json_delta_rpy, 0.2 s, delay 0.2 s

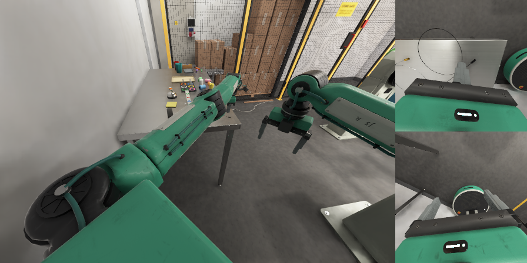R 575 54 956, 0 0 -100, 0 -100 0, 110. L 847 392 838, 8 2 -100, -79 -61 -7, 0. Camera 122 56 1295, 59 49 -64, 64 -77 0

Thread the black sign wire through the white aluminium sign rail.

{"left": {"position": {"x": -1.7, "y": -0.4, "z": 22.3}}}
